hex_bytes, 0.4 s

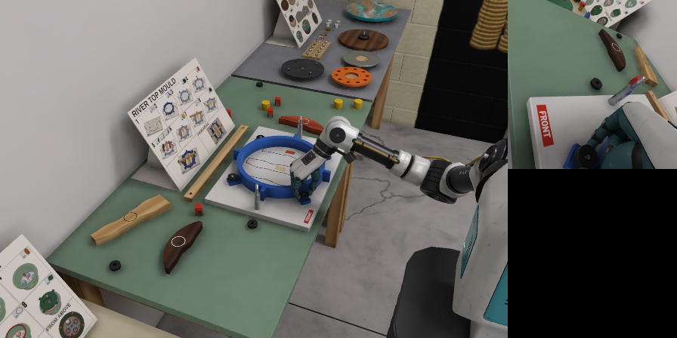R 145 920 1057, 0 100 0, -92 0 -39, 12, tips 15 28 125, 16 66 126, 7 45 70, -10 42 61, -21 41 56. Base. Camera 970, 0 61 79, 100 1 0

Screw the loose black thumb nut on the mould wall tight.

800800800800800800CEB79F7208248198E0823800800800800800800800800800800800800
